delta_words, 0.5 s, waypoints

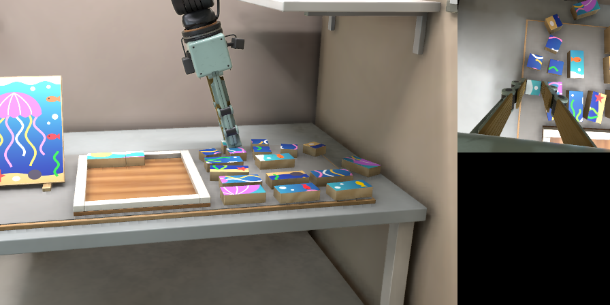R 11 373 1276, 27 96 4, 15 0 -99, 44. Base. Camera 1164, 1 31 95, 100 -2 0

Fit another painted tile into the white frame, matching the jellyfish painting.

R close 11 B500500500
